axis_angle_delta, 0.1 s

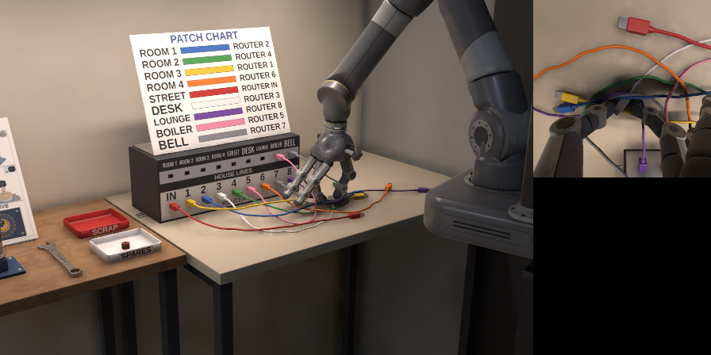R 535 -80 28, 7 -3 -100, 34 94 -1, 24, tips 0 -25 175, 30 125 157, 0 23 178, -30 122 159. Base. Camera -402 1373 604, 59 -75 -29, -78 -62 0

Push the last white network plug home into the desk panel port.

position: -0.2 0.1 -0.3; rotation: 0.00 0.00 -1.00 3.0; gripper: 2.5; thumb: 0.0 0.0 0.0; index: 0.0 0.0 0.0; middle: 0.0 0.0 0.0; ring: 0.0 0.5 -0.4
base: 0.0 0.0 0.0
